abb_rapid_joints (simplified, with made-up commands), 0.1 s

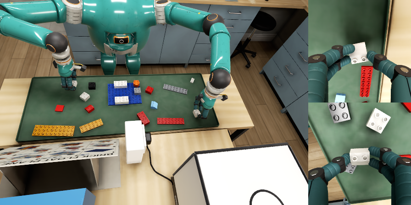R joints 120 85 -75 118 -73 91 -108, 448 -235 62, -1 0 -100, 98 -18 -1, 27, tips 0 -22 145, 12 22 146, -12 22 146. L joints 134 65 -109 60 -63 85 11, 644 330 61, 0 0 -100, 99 -11 0, 23, tips 0 21 145, 12 -16 145, -12 -22 147. Torso joints 358. Base. Camera 1027 -29 778, -52 18 -83, 15 98 12
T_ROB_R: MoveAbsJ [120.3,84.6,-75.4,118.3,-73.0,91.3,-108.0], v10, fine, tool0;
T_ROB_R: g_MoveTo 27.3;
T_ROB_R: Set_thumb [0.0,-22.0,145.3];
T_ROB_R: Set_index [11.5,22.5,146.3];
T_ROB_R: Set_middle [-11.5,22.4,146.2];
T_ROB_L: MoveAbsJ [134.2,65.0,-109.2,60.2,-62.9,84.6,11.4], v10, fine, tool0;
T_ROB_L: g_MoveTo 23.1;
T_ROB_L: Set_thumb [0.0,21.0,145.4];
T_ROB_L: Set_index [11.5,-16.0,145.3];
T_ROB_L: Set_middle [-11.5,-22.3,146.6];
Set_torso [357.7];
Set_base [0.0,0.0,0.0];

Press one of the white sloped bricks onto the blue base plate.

T_ROB_R: MoveAbsJ [119.3,83.9,-75.1,112.8,-74.3,92.4,-115.8], v300, fine, tool0;
T_ROB_R: g_MoveTo 12.4;
T_ROB_R: Set_thumb [0.0,-12.5,142.4];
T_ROB_R: Set_index [11.5,15.0,144.4];
T_ROB_R: Set_middle [-11.5,15.4,144.2];
T_ROB_L: MoveAbsJ [136.0,66.5,-106.2,72.5,-64.6,84.1,1.7], v500, fine, tool0;
T_ROB_L: g_MoveTo 10.0;
T_ROB_L: Set_thumb [0.0,20.1,145.3];
T_ROB_L: Set_index [11.5,-19.2,146.2];
T_ROB_L: Set_middle [-11.5,-18.1,145.2];
Set_base [0.1,0.0,0.0];
